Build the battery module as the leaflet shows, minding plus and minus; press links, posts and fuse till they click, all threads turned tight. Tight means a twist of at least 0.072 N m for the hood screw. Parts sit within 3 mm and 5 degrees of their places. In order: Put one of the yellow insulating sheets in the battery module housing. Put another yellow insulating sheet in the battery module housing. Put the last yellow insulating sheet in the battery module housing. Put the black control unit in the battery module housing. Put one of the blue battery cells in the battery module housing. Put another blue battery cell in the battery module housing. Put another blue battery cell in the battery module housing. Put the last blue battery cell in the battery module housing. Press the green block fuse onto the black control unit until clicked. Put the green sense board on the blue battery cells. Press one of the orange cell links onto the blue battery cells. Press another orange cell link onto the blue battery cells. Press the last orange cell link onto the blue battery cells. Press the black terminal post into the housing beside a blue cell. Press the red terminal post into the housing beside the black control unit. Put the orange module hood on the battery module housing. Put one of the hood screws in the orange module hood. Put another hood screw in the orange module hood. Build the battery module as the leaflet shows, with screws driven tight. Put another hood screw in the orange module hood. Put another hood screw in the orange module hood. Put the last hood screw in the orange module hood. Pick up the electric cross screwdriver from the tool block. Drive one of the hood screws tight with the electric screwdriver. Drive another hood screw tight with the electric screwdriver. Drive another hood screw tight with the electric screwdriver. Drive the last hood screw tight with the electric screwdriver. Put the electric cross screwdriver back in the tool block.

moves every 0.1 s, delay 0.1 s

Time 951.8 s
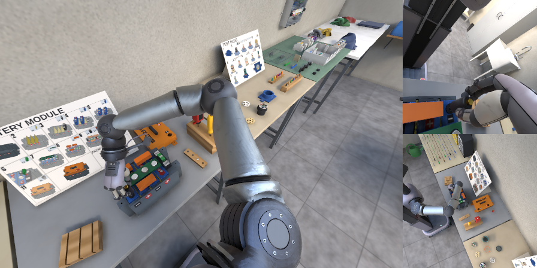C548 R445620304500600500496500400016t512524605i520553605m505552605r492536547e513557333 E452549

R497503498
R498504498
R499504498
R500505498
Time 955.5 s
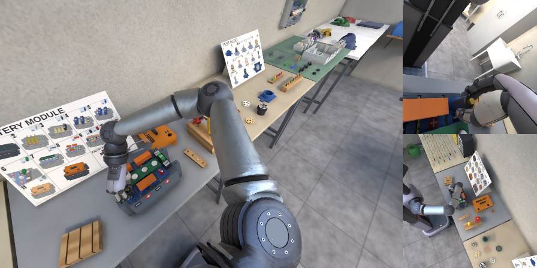C548 R444626303500600500496500400017t511524604i521554606m505553605r492536547e512559333 E452549

Rt501494500i500506500m500507500r500499502
Ri499505500m500507500r500499504
Rm500504500r500499504
Rm500501500r500499505
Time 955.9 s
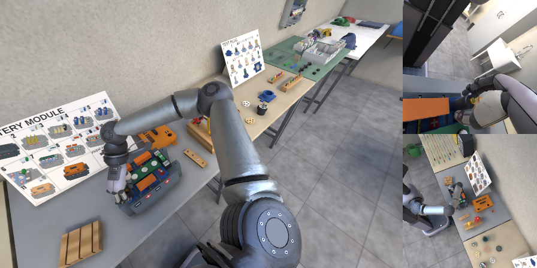C548 R444626303500600500496500400028t512520604i521560606m505560605r492535549e511559333 E452549

Rr500499504
Rr500499504
hold
hold
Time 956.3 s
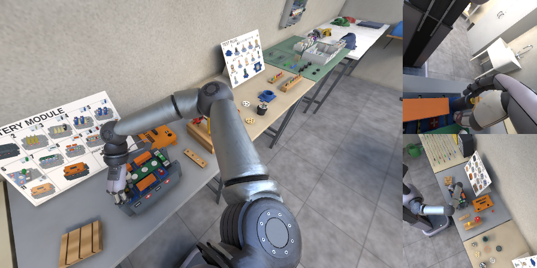C548 R444626303500600500496500400030t512518604i520561606m505561605r492534554e511559333 E452549

R500493499
R500485499
R500479498
R500477498
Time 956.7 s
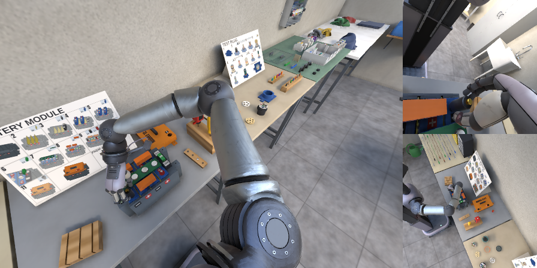C548 R444623303500600500496500400030t512518604i520561606m505561605r492534555e512558333 E452549

R501479497
R501481498
R501488498500500499500
hold
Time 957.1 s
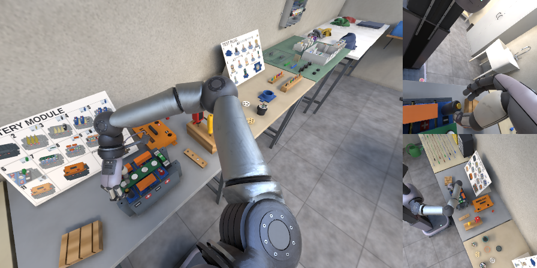C548 R445617303500600500496500400030t512518604i520561606m505561605r492534555e513555332 E452549

R500498498
Rt500504500i500495500m500496500
Rt500505500i500494500m500495500
Ri500494500
Rt500504500i500494500m500495500
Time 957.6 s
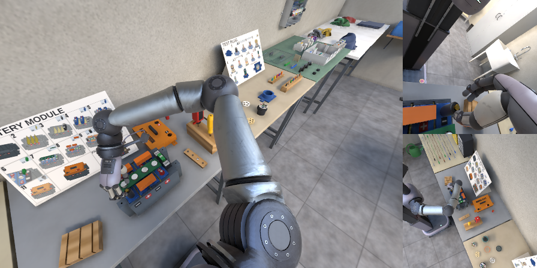C548 R445616303501600500496500400025t512521604i520557606m505558605r492534555e513554332 E452549

Rt500504500i500494500m500495500
Ri500494500m500495500
Rt500504500i500493499m500495500
Rt500504500i500493499m500495500
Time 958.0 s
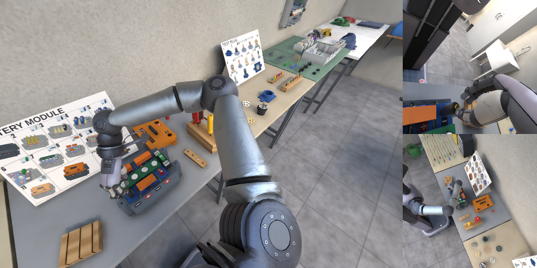C548 R445616303501600500496500400014t512525604i520551606m505552605r492534555e513554332 E452549

Rt500504500i500494500m500495500
Rt500504500i500496500m500495500
Rt500504500i500497500m500495500
Rt500505500m500495500
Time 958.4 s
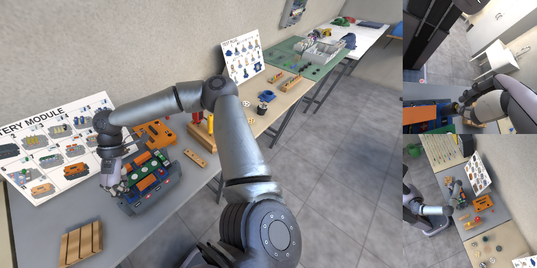C548 R445616303501600500496500400004t512529604i520544606m505547605r492534555e513554332 E452549

Rt500505500
Rt500505500
Rt500503499i499498499m500498499
Rt501508497i498496498m499496498r500500498
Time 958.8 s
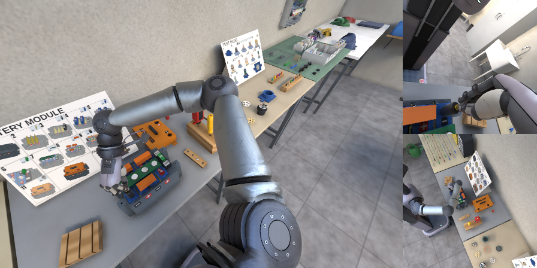C548 R445616303501600500496500400000t513534605i520542606m505542606r492534555e513554332 E452549

Rt501506498i499496499
Rt501504499i500498500m500498499r500500497
hold
R500500499i499498499r500500498
R500502499r500501499
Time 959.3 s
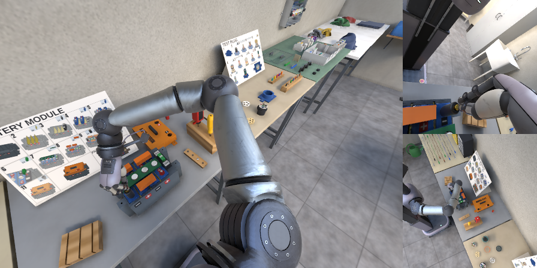C548 R445616303501600500496500400000t513534605i520541605m505542605r492534552e513554332 E452549

R500504499t500504499
R500505499
R499505499t501504499r500500501
R499505498i500501500
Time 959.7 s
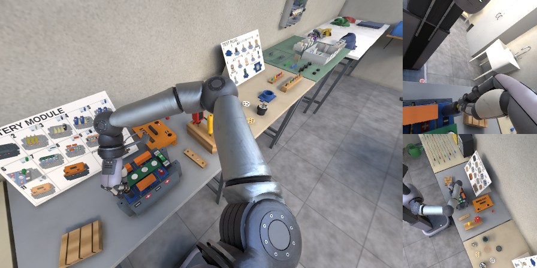C548 R445617303501600500496500400000t512534605i519539605m506542605r492535552e513555332 E452549

R499505498
R500506498r500500501
R500506499
R500506499t501506498i501500500
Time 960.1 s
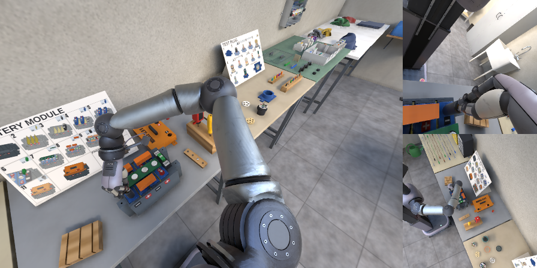C548 R445619303500600500496500400000t512534605i519540605m505541605r492534553e513555333 E452549

R500508500t501510496i500498499m499497499
R500509500t502513496i499497499m499496499r500500498
R500511500t502515494i498496498m499495498
R500512500t503515494r500500498
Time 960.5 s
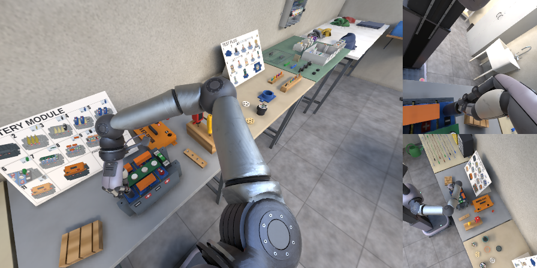C548 R444619303500600500496500400000t512535605i519539604m504539603r492534552e512556333 E452549

R500514500r500500498
R500515500
R500516500r500500498
R500518498r500500498
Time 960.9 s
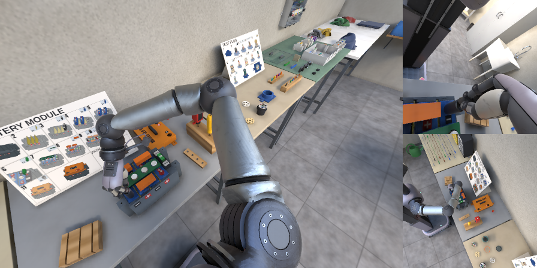C548 R444620303499600500496500400000t513538603i519542605m504539603r492534550e512556333 E452549

R500520498
R500522498r500501498
R497501500500500500500
hold
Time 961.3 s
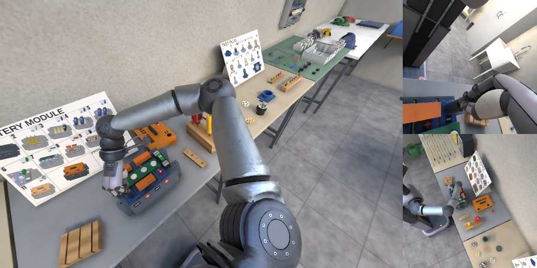C548 R443620304499600500496500400000t513538603i519542605m504539603r492535548e511556333 E452549

Rr500501499
Ri498492497m500495498
Ri498491497
Ri498493497m501496498
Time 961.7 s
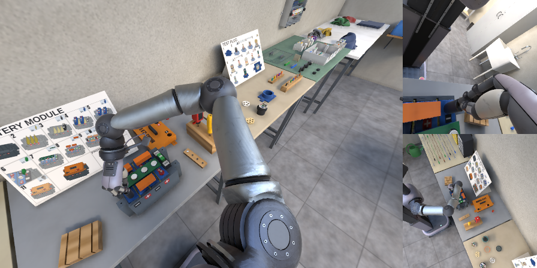C548 R444620303499600500496500400000t513538603i519542605m504539604r492536547e512555332 E452549

R498499499
R498493499500500499500
R499489498
R499490498t501509497i499496498m499498499
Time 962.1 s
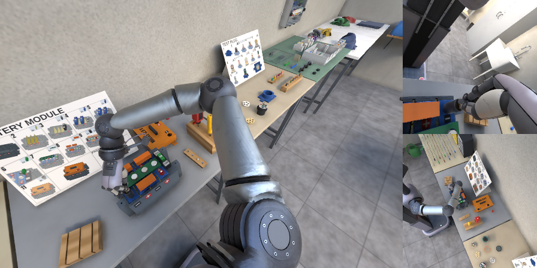C548 R444619303499600500496500400000t513537604i519541605m505538604r492536546e512555332 E452549

Ri499495498r500500501
Rt501510496
Rm500498498
hold
Rt502511496m500497498
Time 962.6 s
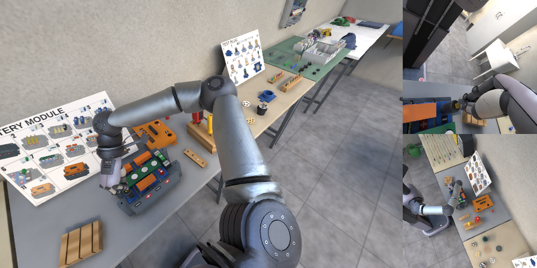C548 R444617303500600500496500400000t512537604i519540605m505539604r492536547e513554332 E452549

Rt502512495i499494497
Rt500505498i500498499m499500500r500501498
Rt500501499i501500500m500502501r499500500
Rt499500499i500501500m500502501r500499502
Rr500498503
R500498499i501502500m500502500r500499503
R500495499t499498500i501505501m500505501r500499504
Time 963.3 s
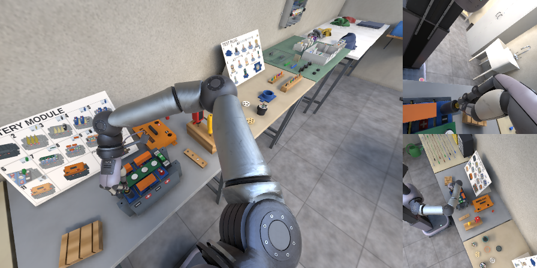C548 R444617303500600500496500400000t512535603i520540605m505540604r492535549e513554332 E452549

R500492499t499492500i501511501m500511501r500499505
R499491499500499499500t499489501i502514502m500513502r500499505
R499491498t500492501i501510500m500508501
R499491498t500491501i500510500m500508501
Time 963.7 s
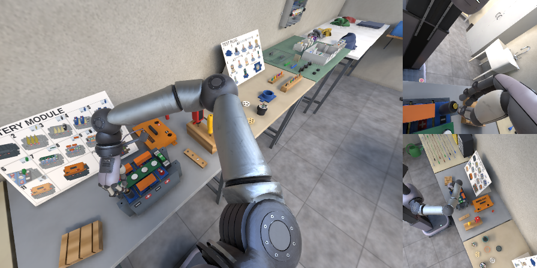C548 R444615303500600500496500400010t511528604i521550606m505551605r492534554e513553332 E452549

R500491498500500500500i499506499m500506500
R500490499t501493500i499508500m500507500
R500491499i499504500
R500491499t501494500i499506499m501506499
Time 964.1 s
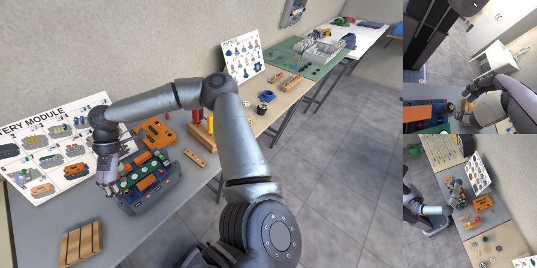C548 R444612303500600500496500400026t512520604i521559606m505559606r491534555e513552332 E452549

R500492499i499504499
hold
Rm500501500
hold
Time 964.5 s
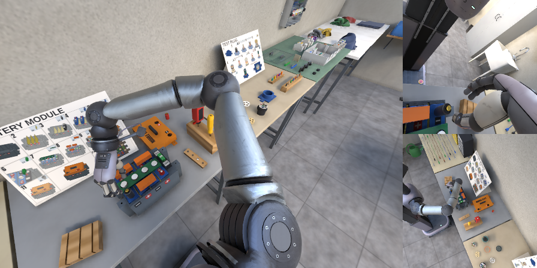C548 R444609303500600500496500400035t512516604i520563605m505564605r491534555e513551331 E452549

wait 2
B501494504
B503484511
B507471521
B510460529
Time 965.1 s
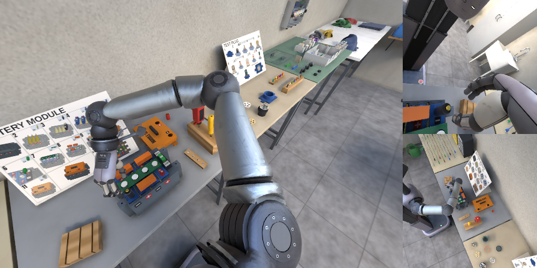C548 R444609304501600500496500400036t512515604i520563605m505564605r491534555e514551333 E452549

B512450537
B513442542
B515437546
B516435547
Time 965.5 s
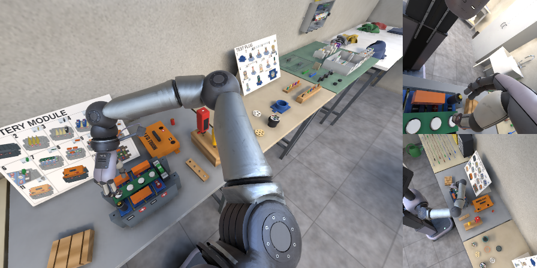C548 R444609303500600500496500400036t512515604i520563605m505564605r491534555e514551332 E452549

B517436547
R498500499 B516439545
B514444542
B511452536
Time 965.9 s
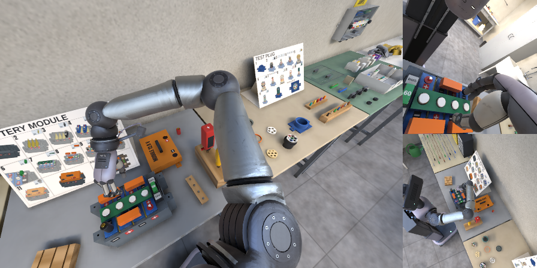C548 R444609303500600500496500400036t512515604i520563605m505564605r491534555e513551331 E452549

B509461529
B506473520
B503485511
hold
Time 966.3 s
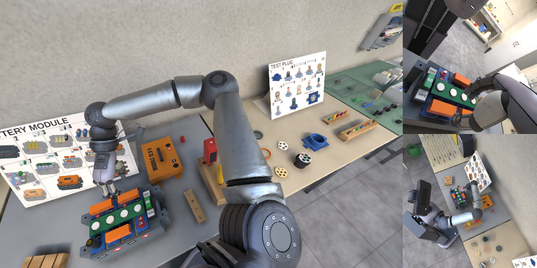C548 R443609302500600500496500400036t512515604i520563605m505564605r491534555e512551331 E452549

hold
hold
hold
hold
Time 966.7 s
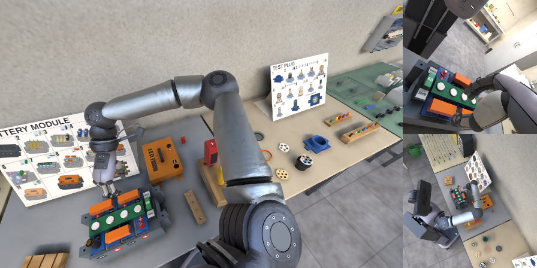C548 R444609303500600500496500400036t512515604i520563605m505564605r491534555e513551331 E452549

hold
hold
hold
R505504510500506500500
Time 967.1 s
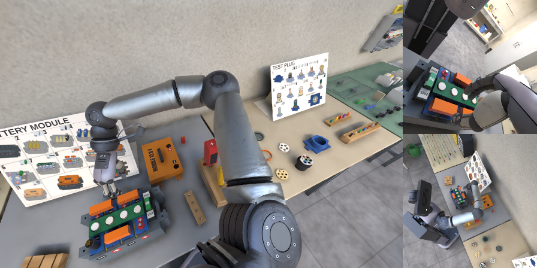C548 R444609303500600500496500400036t512515604i520563605m505564605r491534555e513551331 E452549

R511510524500512500500
R519517542500521500500
R525522554500528500500
R529526563500533500500
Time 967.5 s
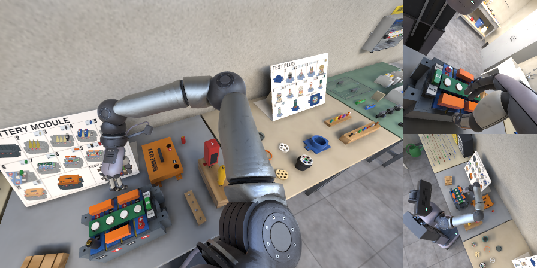C548 R447612310500600500485500401036t512515604i520563605m505564605r491534555e519553333 E452549

R531528567501535500500
R531529568501535500500
R531529568501535500500
R531529568500535500500
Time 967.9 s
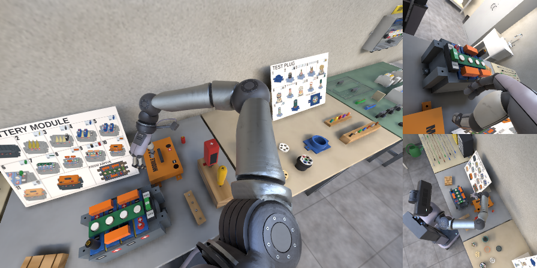C548 R457621332500600500448500414036t512515604i520563605m505564605r491534555e534558334 E452549

R531529568500535500500e525521498
R531529569500535499500
R531528568501535499500
R530527566501534499500
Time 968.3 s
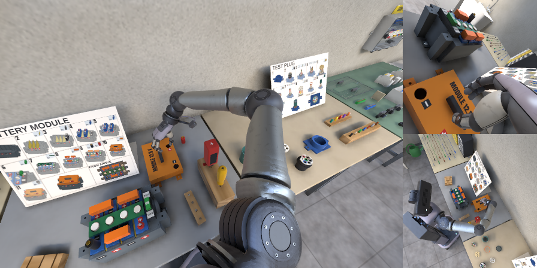C548 R467632355500600499418499442036t512515604i520563605m505564605r491534555e543565333 E452549

R528525561501532500500
R522520550501525500500
R516514536501518500500
R509508520501510500500
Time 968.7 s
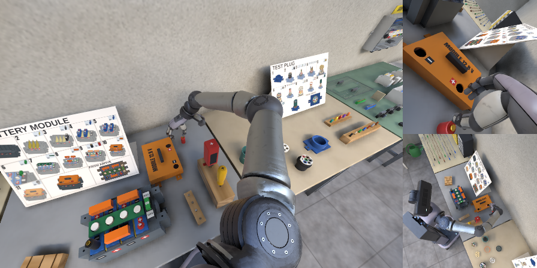C548 R477640376500600499403500476036t512515604i520563605m505564605r491534555e544569333 E452549

R504503508501505500500
hold
hold
hold
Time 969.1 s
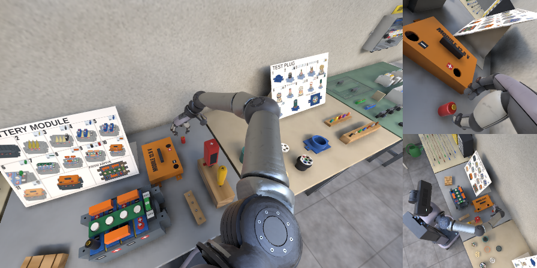C548 R480643381500600500401500485036t512515604i520563605m505564605r491534555e543570333 E452549

R500510499
R500521498
R501529498
R501527498500501500500
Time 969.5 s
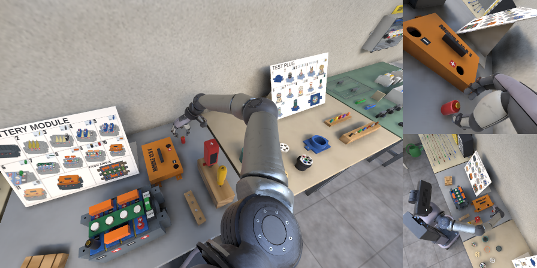C548 R480647381500600500401500485036t512515604i520563605m505564605r491534555e542571334 E452549

R500518499
R500509499
hold
Rt500505500i500497500m500496500
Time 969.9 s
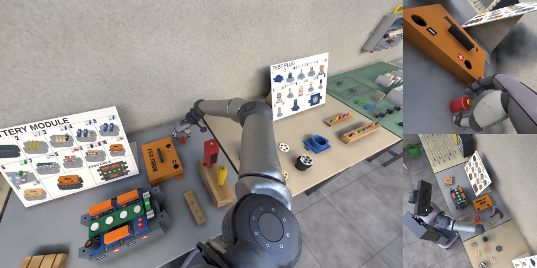C548 R480653381500600500401500486036t512515604i520563605m505564605r491534555e540574334 E452549

Ri500496500m500495500
Rt500505500
Rt500504500i500496500m500495500
Rt500504500i500496500m500495500
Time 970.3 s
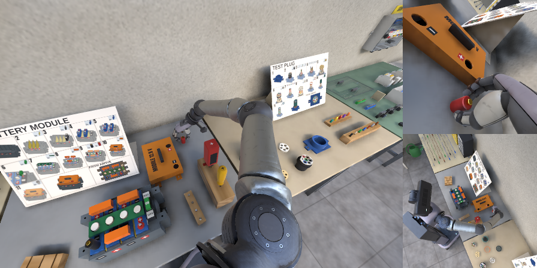C548 R480653381500600500401500486027t513520604i520560605m505559605r491534555e540574334 E452549

Rt500504500m500495500
Rt500504500i500496500m500495500
Rt500504500i500496500m500495500
Rt500499500m500495500
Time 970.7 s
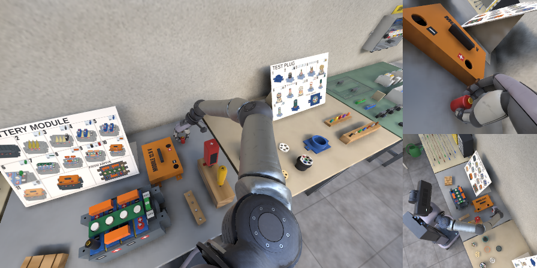C548 R480653381500600500401500486018t513524605i520556605m505553605r491534555e540574334 E452549

Rt500503499i500501500m500499499
Rt501509497i500499499m500498498r500500499
Rt501515496i500497499m500497498r500500497
Ri499495499m500495498
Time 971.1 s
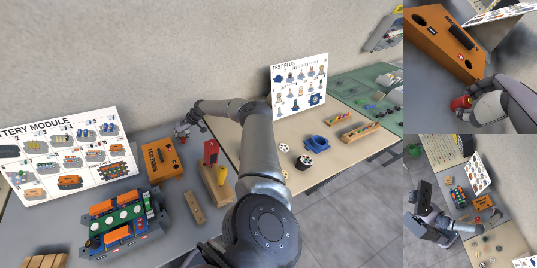C548 R480653381500600500401500486016t513525604i520555605m505552605r491534555e540574334 E452549

Rt501511497i499494499
Ri499493498m500494497r500500498
Rr500500498
Rr500500498
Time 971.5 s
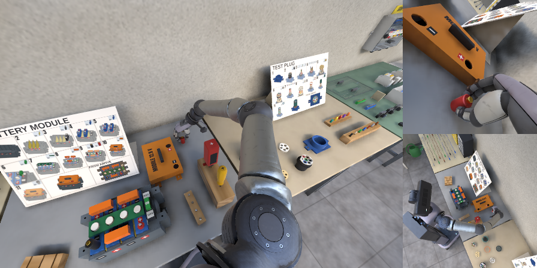C548 R480653381500600500401500486015t513526604i520555605m506552605r491534552e540574334 E452549

hold
Rm499494498r500501498
R500491498
R500477497500499500500
R498459492500497500500t500511497m500495498r500501498
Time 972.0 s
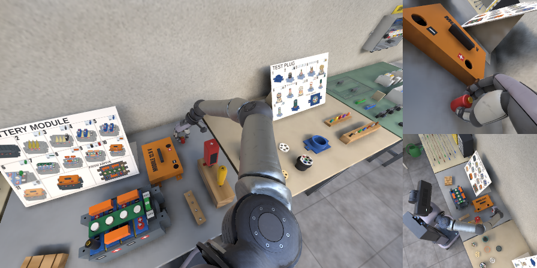C548 R480653381500600500401500486015t513526604i520555605m505552605r491534549e540574334 E452549

R496443484500494500500
R494438471500490500500
R491440457500485500500
R489451444500480500500e525493490
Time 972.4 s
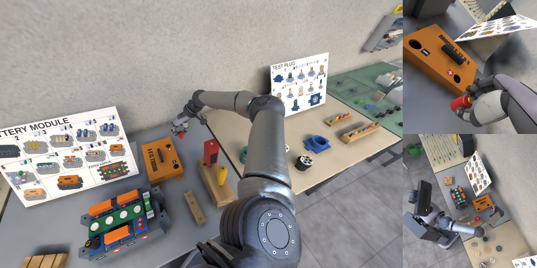C548 R479637377500600500402500480015t513526604i520555605m505552605r491536547e547567332 E452549

R486462434500476499500
R485473429500473499500
R484480426500472500500
R484484424499472500500
